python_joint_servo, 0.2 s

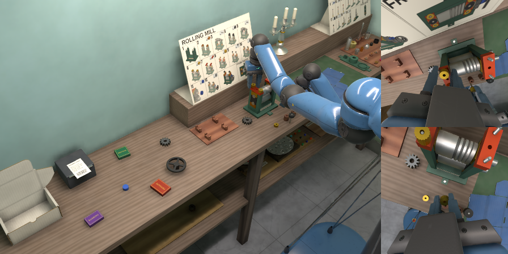R joints -16 17 117 0 -111 -14, 547 -80 99, 39 11 -91, 48 -87 10, 21. L joints -21 62 47 0 -110 -9, 687 -13 152, 0 1 -100, -50 -86 0, 31. Torso joints 627. Base. Camera -272 1177 1224, 57 -48 -67, -64 -77 1
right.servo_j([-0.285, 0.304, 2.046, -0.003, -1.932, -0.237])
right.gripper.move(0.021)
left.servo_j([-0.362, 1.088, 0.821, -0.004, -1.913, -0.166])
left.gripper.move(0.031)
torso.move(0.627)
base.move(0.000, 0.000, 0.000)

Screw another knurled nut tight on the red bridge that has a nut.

right.gripper.move(0.000)
left.servo_j([-0.361, 1.090, 0.816, -0.001, -1.912, 0.280])
